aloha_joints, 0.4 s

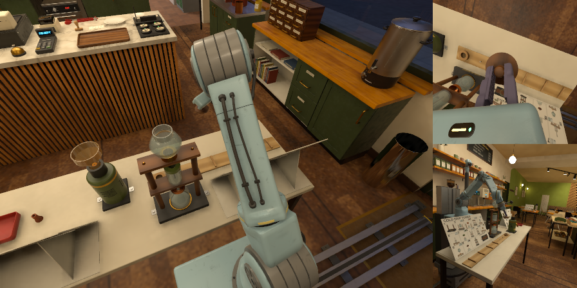R joints -5 39 -26 94 50 50 78, 679 -61 299, 45 27 -85, 51 -86 -1, 16. Torso joints 583. Base. Camera 13 155 821, 62 -26 -74, -38 -92 0
[-0.083, 0.689, -0.448, 1.639, 0.865, 0.869, 1.359, 0.22, 0.583, 0.000, 0.000, 0.000]

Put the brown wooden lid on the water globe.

[-0.242, 0.469, -0.504, 1.826, 0.762, 0.841, 1.465, 0.00, 0.583, 0.000, 0.000, 0.000]
